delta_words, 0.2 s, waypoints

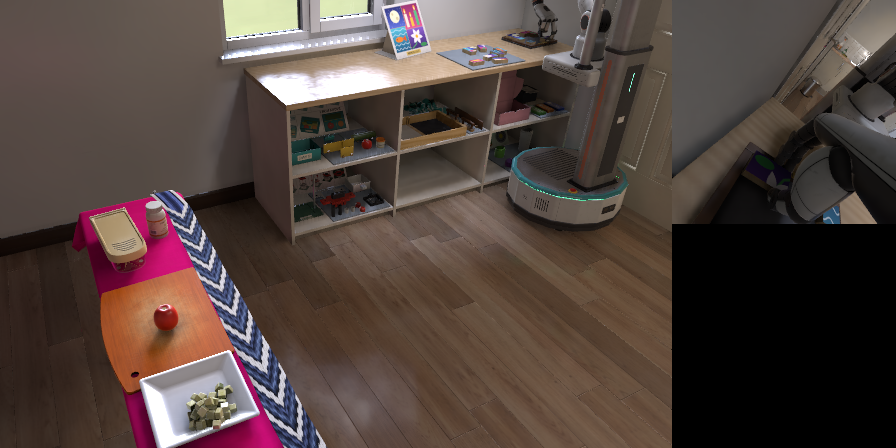R 1275 961 3575, 0 100 1, 54 0 -84, 35, tips 21 38 177, 33 94 178, 10 94 178, -14 61 79, -31 59 72. Base. Camera 1005, 0 54 84, 100 -1 0

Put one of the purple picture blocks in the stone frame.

R up 1 tipaway 0 close 14t500501500m500500500r499500500l501500500 B500499500
